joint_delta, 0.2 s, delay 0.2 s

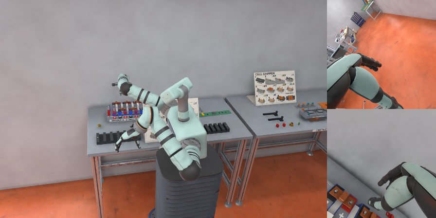R joints 111 43 119 83 -93 -43 6, 349 -738 186, 8 -3 -100, -8 -100 2, 18, tips 13 18 104, 13 61 106, 5 36 62. L joints 115 95 -54 109 145 -124 89, 399 300 456, 0 0 -100, -100 0 0, 81, tips 13 10 103, 18 -89 104, 3 -90 105. Torso joints 242. Base. Camera 496 1310 1287, -21 -83 -52, -97 22 4

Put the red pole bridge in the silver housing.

R623638474581671526224499t500500500i500500500m500500500 L500498500499499500500500 B500500500
